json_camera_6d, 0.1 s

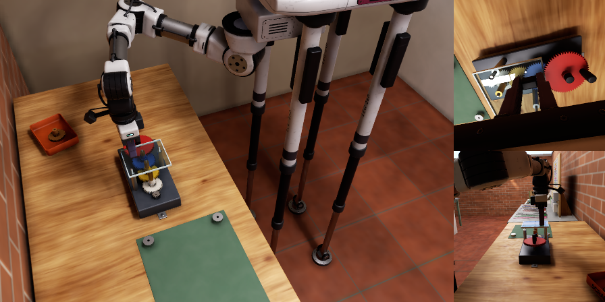R -269 -5 1180, -1 69 72, -39 -67 63, 23. Base. Camera 1850, 1 -69 -73
{"arm": {"position": [-0.269, -0.005, 1.180], "rotation": [-0.921, 0.275, -0.277, -0.390, -0.669, 0.632], "gripper": 0.023}, "base": [0.000, 0.000, 0.000]}

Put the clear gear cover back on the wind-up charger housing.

{"arm": {"position": [-0.269, -0.002, 1.183], "rotation": [-0.921, 0.276, -0.277, -0.391, -0.669, 0.632], "gripper": 0.000}, "base": [0.000, 0.000, 0.000]}
